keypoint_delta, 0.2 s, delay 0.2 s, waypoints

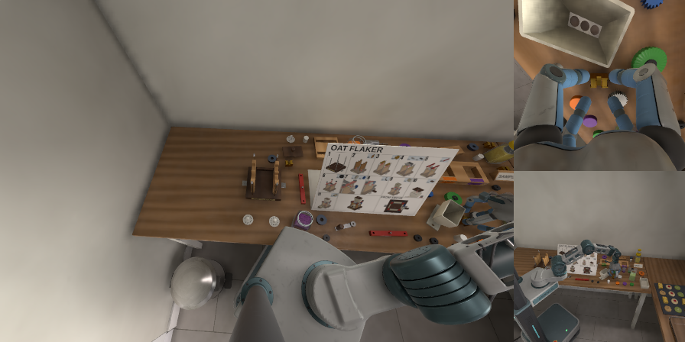R 831 704 172, 0 100 0, 94 0 35, 49, tips 0 -34 158, 34 0 157, 0 34 157, -34 0 157. Base. Head 34 62. Camera 758, 0 88 47, 100 0 0

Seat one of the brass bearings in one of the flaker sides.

R500516499505499501496499499i500500500m500500500r500500500 B500500500 E497498
